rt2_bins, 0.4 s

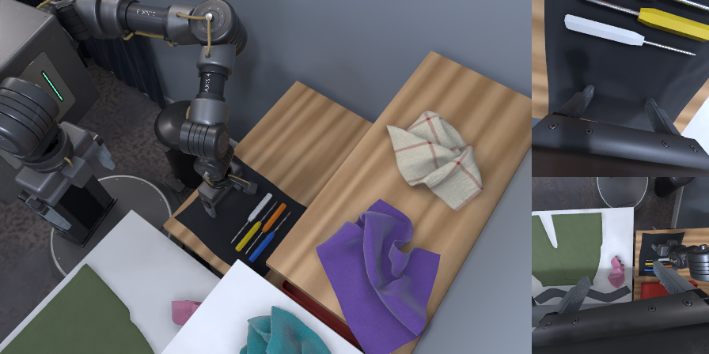R 438 -128 1208, 0 0 -100, 0 100 0, 110. L 523 102 813, 0 0 -100, -19 -98 0, 90. Base. Camera 858 -269 1842, -23 41 -88, 90 44 -3

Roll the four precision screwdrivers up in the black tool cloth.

0 128 128 128 128 128 128 0 109 133 128 128 128 128 46 128 128 128
